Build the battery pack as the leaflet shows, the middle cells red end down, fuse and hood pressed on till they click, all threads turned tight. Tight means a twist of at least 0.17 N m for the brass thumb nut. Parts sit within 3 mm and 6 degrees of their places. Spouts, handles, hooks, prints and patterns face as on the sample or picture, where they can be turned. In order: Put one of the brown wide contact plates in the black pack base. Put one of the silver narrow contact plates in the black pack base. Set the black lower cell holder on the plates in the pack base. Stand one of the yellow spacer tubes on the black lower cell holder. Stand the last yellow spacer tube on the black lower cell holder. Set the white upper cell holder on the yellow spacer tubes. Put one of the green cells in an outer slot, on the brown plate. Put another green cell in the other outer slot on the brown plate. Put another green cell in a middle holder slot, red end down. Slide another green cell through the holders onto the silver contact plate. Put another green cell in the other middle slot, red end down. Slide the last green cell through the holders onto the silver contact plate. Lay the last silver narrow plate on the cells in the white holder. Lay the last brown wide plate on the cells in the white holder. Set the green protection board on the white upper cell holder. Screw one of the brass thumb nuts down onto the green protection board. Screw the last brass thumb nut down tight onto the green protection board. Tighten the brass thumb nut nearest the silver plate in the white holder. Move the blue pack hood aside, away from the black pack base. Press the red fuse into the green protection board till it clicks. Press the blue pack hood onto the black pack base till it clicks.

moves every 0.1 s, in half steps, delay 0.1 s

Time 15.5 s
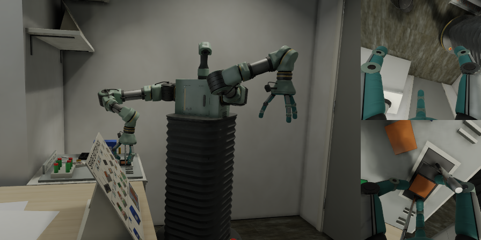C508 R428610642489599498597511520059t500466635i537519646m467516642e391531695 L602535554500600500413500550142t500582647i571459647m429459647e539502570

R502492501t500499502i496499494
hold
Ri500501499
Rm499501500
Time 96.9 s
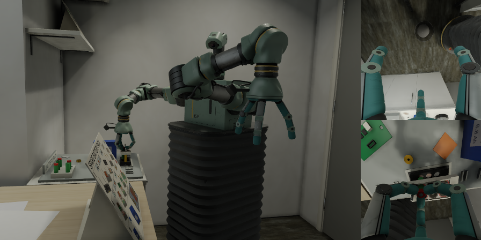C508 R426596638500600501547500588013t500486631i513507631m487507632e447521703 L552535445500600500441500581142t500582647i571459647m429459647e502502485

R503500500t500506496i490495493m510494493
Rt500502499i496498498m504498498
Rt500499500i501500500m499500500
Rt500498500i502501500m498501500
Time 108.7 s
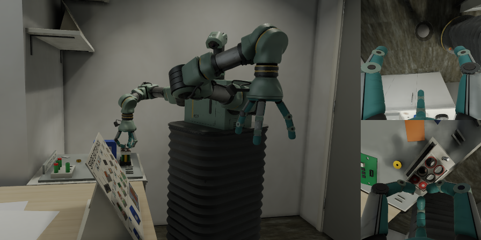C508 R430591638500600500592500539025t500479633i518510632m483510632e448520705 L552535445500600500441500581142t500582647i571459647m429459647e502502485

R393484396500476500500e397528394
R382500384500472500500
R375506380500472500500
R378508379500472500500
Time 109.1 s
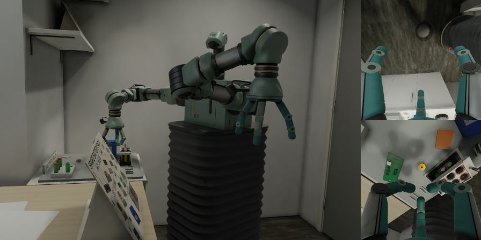C508 R412587621500600500586499551026t500479633i518510632m482510632e430525686 L552535445500600500441500581142t500582647i571459647m429459647e502502485

R378508379499472502500
R378508379499470502500
R377510381499470502500
R384512388500472503500
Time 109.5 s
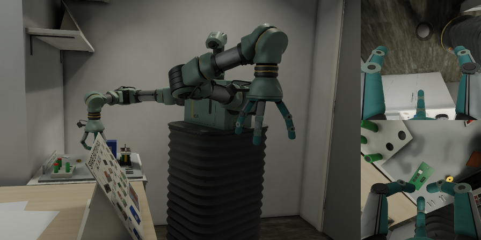C508 R395589604501600500578499563026t500479633i518510632m482510632e421527670 L552535445500600500441500581142t500582647i571459647m429459647e502502485

R395514400499476504500
R420520423499482504500
R443522445498486503500
R469522472
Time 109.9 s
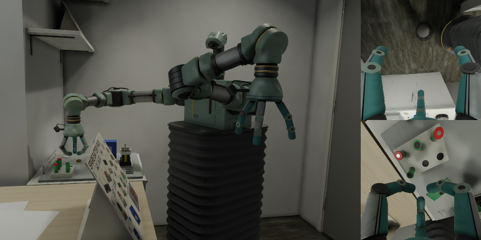C508 R376592586501600500568499574026t500479633i518510632m482510632e414528644 L552535445500600500441500581142t500582647i571459647m429459647e502502485

R485518486
R495512496
R500506500
hold
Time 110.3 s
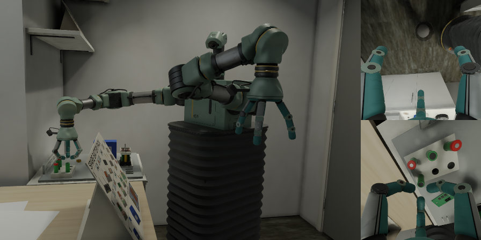C508 R373595584500600500566500575026t500479633i518510632m482510632e414529641 L552535445500600500441500581142t500582647i571459647m429459647e502502485

hold
hold
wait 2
R502516501
R500532503
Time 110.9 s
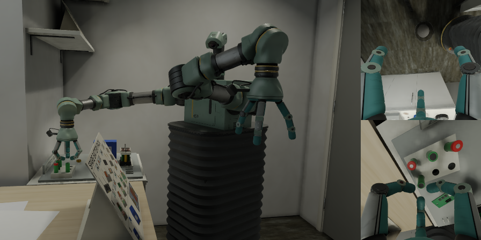C508 R373595584500600500566500575026t500479633i518510632m482510632e414530642 L552535445500600500441500581142t500582647i571459647m429459647e502502485

R502542501
R502538501t500505500i497498500m504498500
R502524501t500506500i496498500
R503514502m504498500
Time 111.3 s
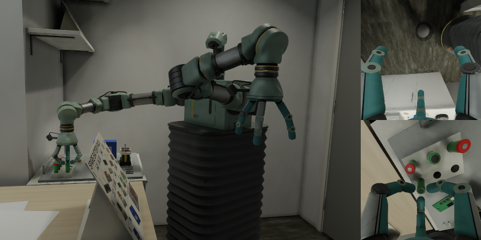C508 R372601584500600500566500575024t500480633i518510632m483510633e414533641 L552535445500600500441500581142t500582647i571459647m429459647e502502485

Rt500504500i496498500m504497500
Rt500504500i496498500m504497500
R502498501t500500499i498499499m502499498
Rt500504496i493496495m508496494
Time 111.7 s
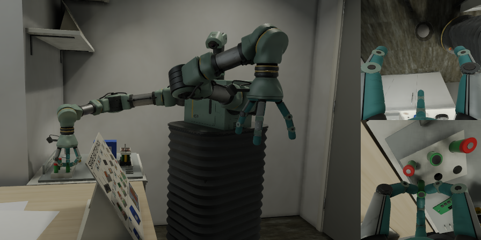C508 R372603584500600500566500575015t500486633i514508633m487508633e414534641 L552535445500600500441500581142t500582647i571459647m429459647e502502485

Rt500508493i488493490m513493489
Rt500510493i486492489m514492489
Rt500509494i487493490m513493490
hold
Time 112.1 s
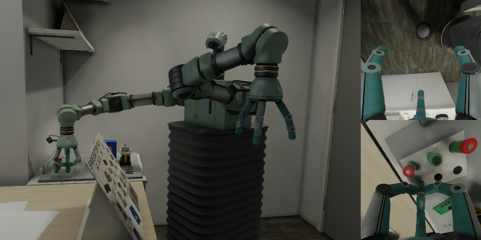C508 R372603584500600500566500575013t500486631i514507631m488507631e414534641 L552535445500600500441500581142t500582647i571459647m429459647e502502485

hold
R502482501
R502468501
R503454502
R506450505
R518446516500498500500
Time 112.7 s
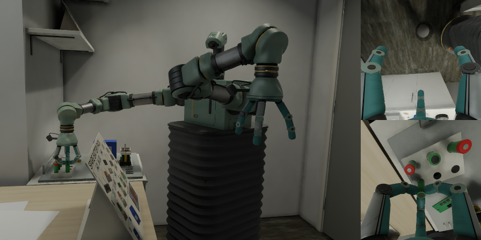C508 R372600584500600500566500575013t500486631i514507631m488507631e414532641 L552535445500600500441500581142t500582647i571459647m429459647e502502485

R531444533500496500500
R555450561501494498500
R574458588501492498500
R593466606501488498500
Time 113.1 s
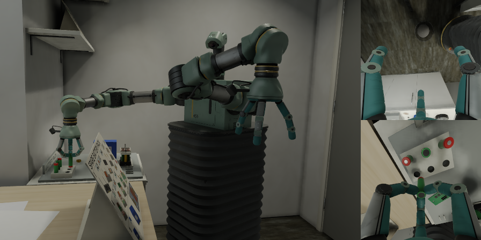C508 R376592588500600500565501576013t500486631i514507631m488507631e415527648 L552535445500600500441500581142t500582647i571459647m429459647e502502485

R602470618500488500500
R607472622500486500500
R610472624500486500500
R610472624501486498500
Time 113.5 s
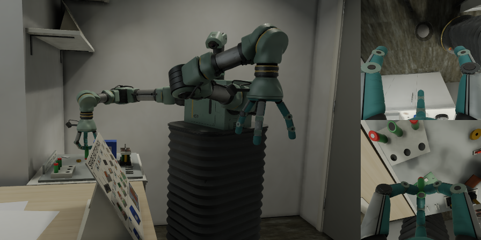C508 R390587605499600500560501580013t500486631i514507631m488507631e421525669 L552535445500600500441500581142t500582647i571459647m429459647e502502485

R610470624501486498500
R608470623501486498500
R605470620501486498500
R598474610501488498500
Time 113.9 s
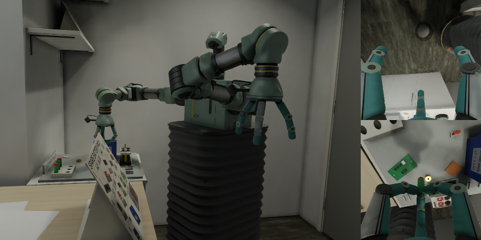C508 R407583625499600500553500585013t500486631i514507631m488507631e434522691 L552535445500600500441500581142t500582647i571459647m429459647e502502485

R586480596501490498500
R566494572
R547508550500494500500
R527516527
